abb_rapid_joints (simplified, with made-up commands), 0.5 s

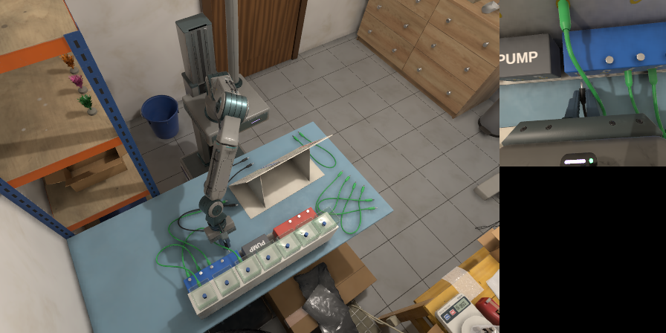R joints 15 54 -24 89 63 33 -79, 641 -299 45, 40 0 -92, -1 -100 0, 11. Torso joints 510. Base. Camera 1020 -444 1266, -45 29 -84, 52 85 2
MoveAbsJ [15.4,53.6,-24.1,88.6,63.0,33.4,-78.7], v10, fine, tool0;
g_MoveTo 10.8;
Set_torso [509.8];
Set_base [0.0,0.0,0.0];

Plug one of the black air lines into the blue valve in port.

MoveAbsJ [19.0,52.2,-19.1,91.0,69.1,29.3,-86.5], v40, fine, tool0;
g_MoveTo 0.1;
Set_base [0.1,0.0,0.0];
